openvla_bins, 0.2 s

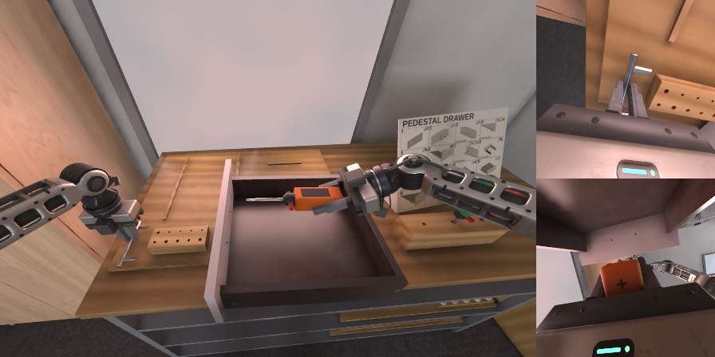R 111 54 481, -92 33 23, 5 66 -75, 42. L -372 159 558, 1 75 66, 100 -6 6, 11. Base. Camera 540, 0 -75 -66

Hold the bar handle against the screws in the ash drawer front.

122 155 135 128 128 128 74 134 104 108 128 128 128 1 128 128 128
